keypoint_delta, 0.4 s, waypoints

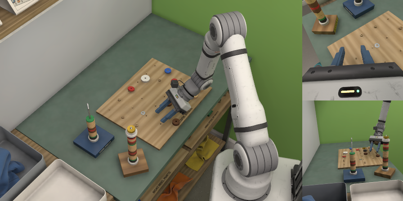R 44 1292 1037, -71 64 -30, -40 -1 92, 43. Base. Camera 2175, 0 76 65, 100 0 0

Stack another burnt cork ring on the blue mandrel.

R566526514501503501501502501 B500500500
